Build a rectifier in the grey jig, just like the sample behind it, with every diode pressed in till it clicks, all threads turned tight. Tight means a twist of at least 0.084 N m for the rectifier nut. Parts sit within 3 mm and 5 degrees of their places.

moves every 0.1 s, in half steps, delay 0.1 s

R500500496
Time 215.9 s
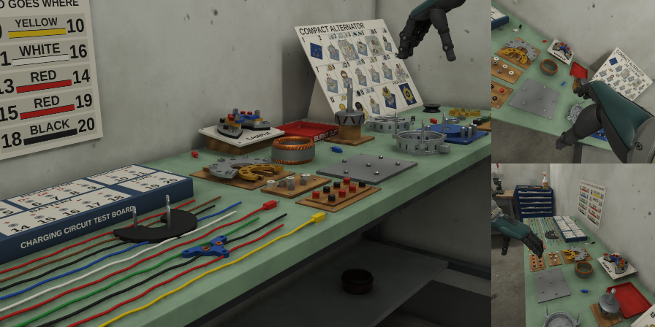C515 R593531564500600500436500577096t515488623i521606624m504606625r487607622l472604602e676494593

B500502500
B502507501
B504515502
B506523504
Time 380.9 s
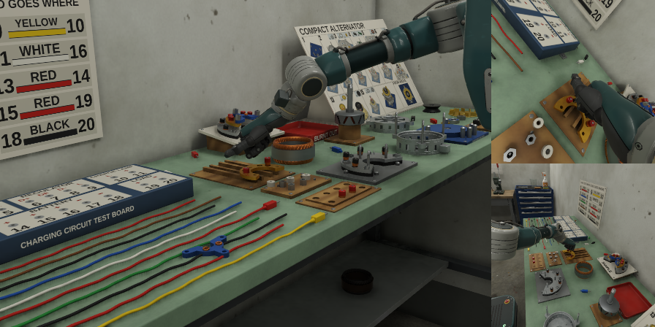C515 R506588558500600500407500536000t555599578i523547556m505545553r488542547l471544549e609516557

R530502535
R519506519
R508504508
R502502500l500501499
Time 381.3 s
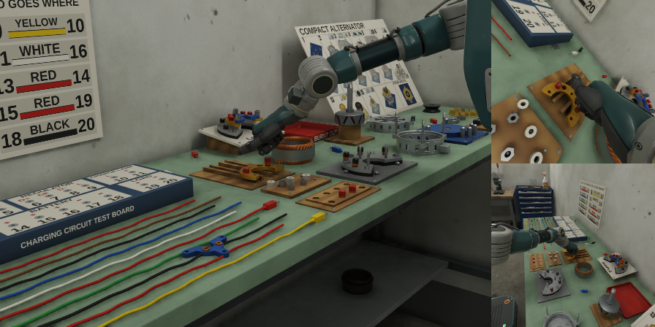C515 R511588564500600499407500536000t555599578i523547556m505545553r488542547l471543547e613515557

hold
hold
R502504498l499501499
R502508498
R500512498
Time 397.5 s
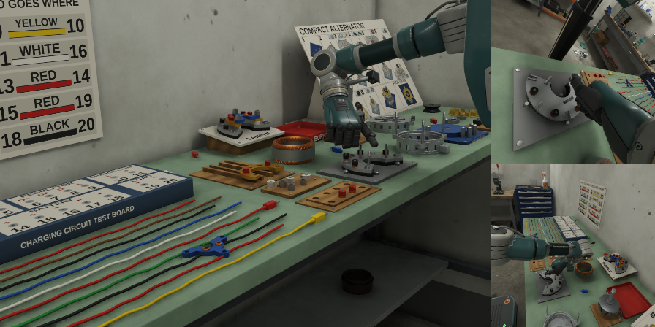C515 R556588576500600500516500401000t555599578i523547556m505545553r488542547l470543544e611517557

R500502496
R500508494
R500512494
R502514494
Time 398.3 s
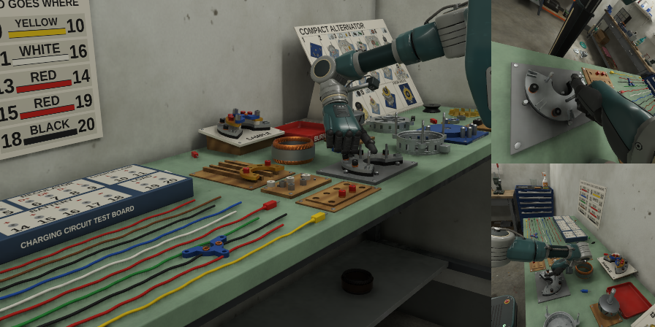C515 R555593575499600499516500401000t555599578i523547556m505544550r488542547l470543544e610520556

hold
hold
R504520500
R504504500
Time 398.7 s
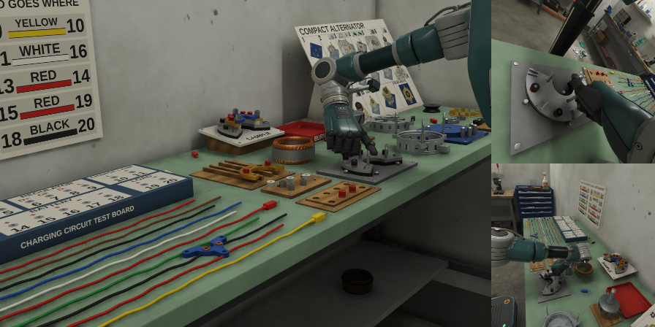C515 R555593575498600499516500401000t555599578i523547556m505544550r488542547l470543544e610520556

R502480498e506482504
R504458492e510472507
R506452470
R511464447
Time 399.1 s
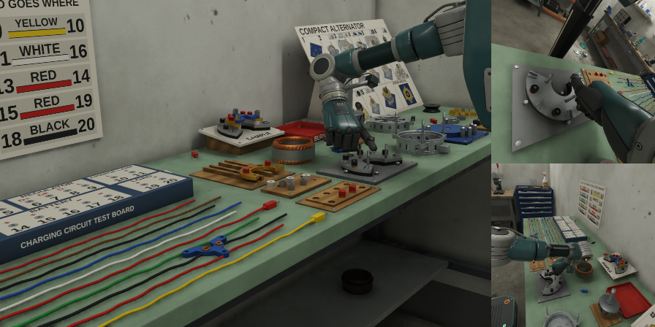C515 R555588575500600500516500401000t555599578i523547556m505545553r488542547l470543544e614516557

R515484435
R513498435
R508514456
R503522480
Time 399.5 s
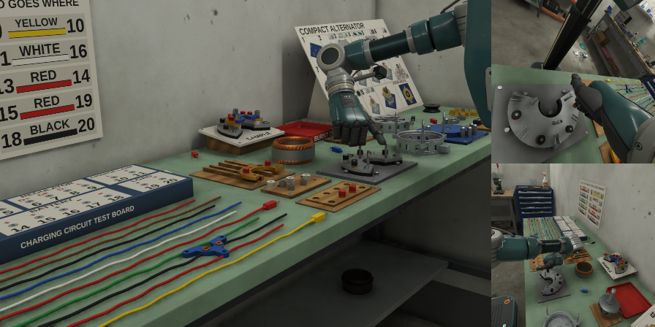C515 R558585564500600501516501401000t555599578i523547556m505545553r488542547l470543544e621514558

R500516492
R500504496
hold
hold
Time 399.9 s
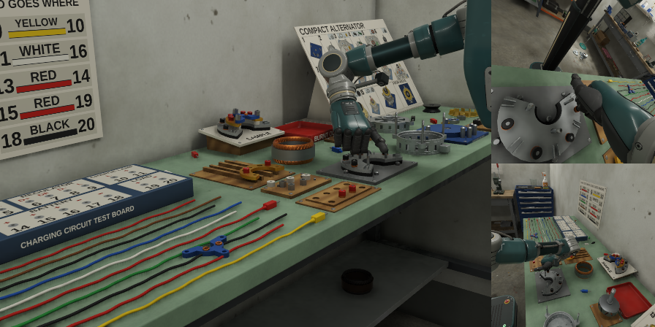C515 R558588561500600500516500401000t555599578i523547556m505545553r488542547l470543544e622516558

hold
R500506498
R498512500
R498514498
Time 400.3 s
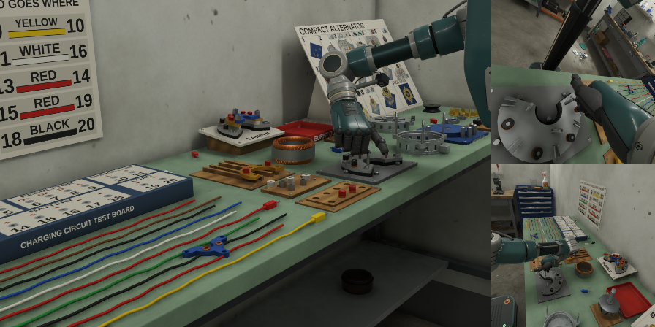C515 R558589561500600500516500401000t555599578i523547556m505545553r488542547l470543544e622516558

R500516498
R502532498e488510499
R502548500
R502548500
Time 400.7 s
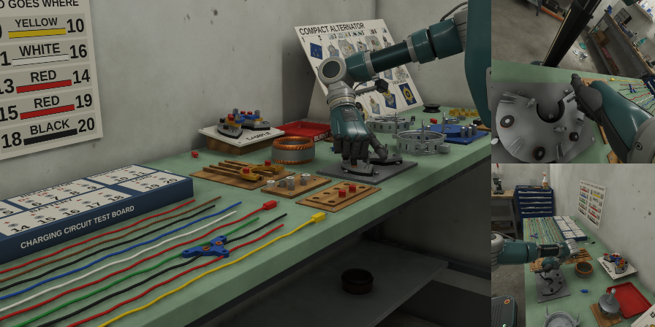C515 R558593561499600499516499401000t555599578i523547556m505544550r488542547l470543544e620518558

hold
hold
R502526502
R502510500
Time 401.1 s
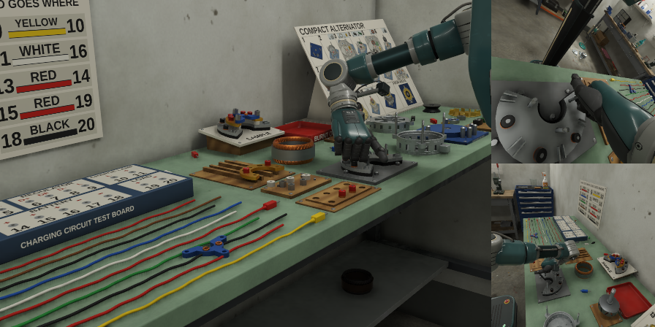C515 R558593561498600499516499401000t555599578i523547556m505544550r488542547l470543544e620518557

R502488500
R500466498
R500446494
R502440492e508470504
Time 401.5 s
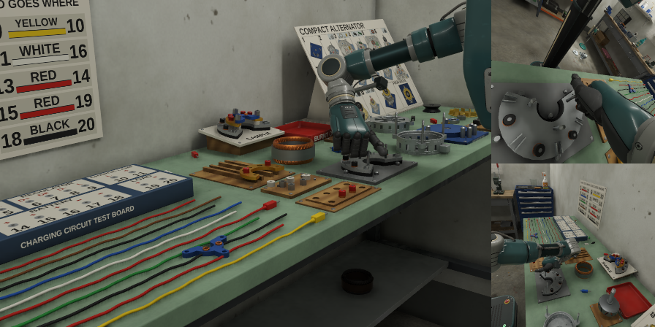C515 R557589562500600500516500401000t555599578i523547556m505545553r488542547l470543544e621517558

R502452496
R502468498
R502484498
hold
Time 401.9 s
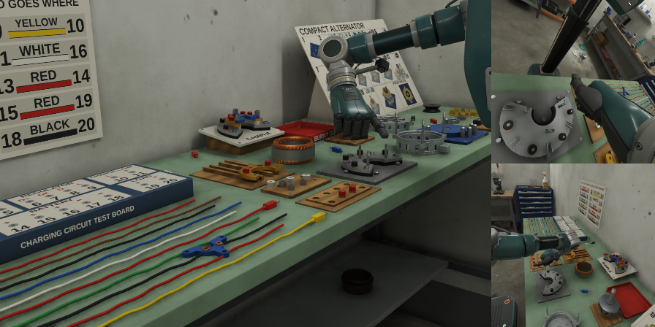C515 R558580562500600500516500401000t555599578i523547556m505545553r488542547l470543544e623512558

hold
hold
R500488498
R500478498
R500476496
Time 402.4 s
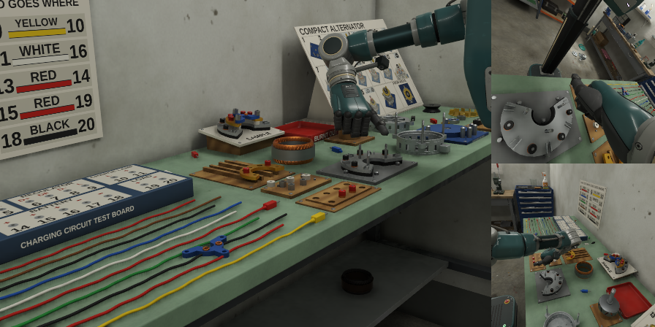C515 R558577562500600500516500401000t555599578i523547556m505545553r488542547l470543544e623511558

R500480496
R500488498
R500494498
hold
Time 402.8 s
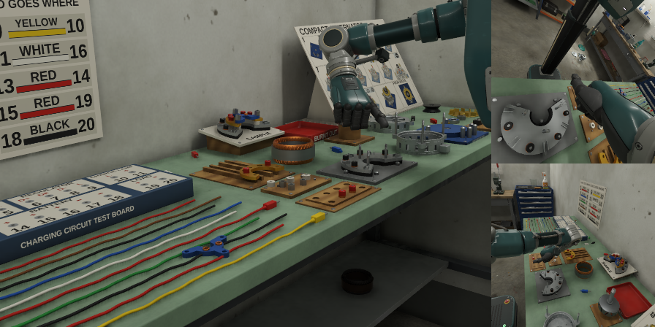C515 R558575562500600500516500401000t555599578i523547556m505545553r488542547l470543544e624510558

hold
Ri500501497m500502494r500502497
Rt508493506i499491505m500498496
Rt518470521i498487533m500490518r500501500l501500499
Rt507437539i498509562m500507558r501498506l502498501
Rt471411540i501556563m501549573r502498513l504497507
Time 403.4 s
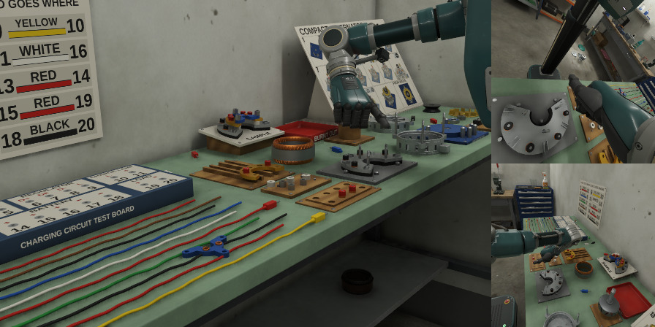C515 R558575562500600500516500401000t568583592i521532575m505536560r488542546l471542544e624510558

Rt449421526i502565537m501565553r502499514l505497512
Rt456449507i503546508r501501512l505498510
Rt480479498i501520497r500500507l504500506
Rt489489497i501510497m500513499r500500505l503500505
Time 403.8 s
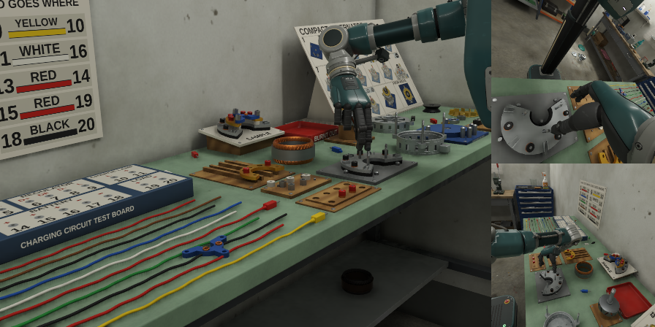C515 R558575562500600500516500401086t523495625i523597627m506596626r490541562l477538555e624510558

hold
R500496494500502500500t494506500i501501499m500494499
R499486490500508500500t498515501i500492500m500488500
R497480484500518500500t499515501i500490500m500488500
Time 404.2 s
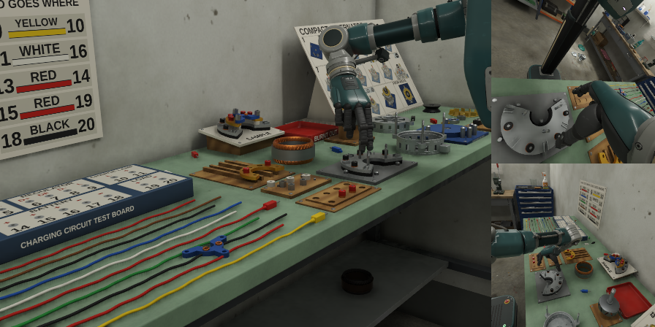C515 R558574561500600500514500401091t515493624i524600626m506599625r490540566l479538559e624510558

R497484476500534500500t500512500m500489500
R494492470500546500500t500511500i500492499m500488500
R494498466500548500500t500511500i500490500m500488500e546494496
R494500464500548500500t500511500i500489500m500488500
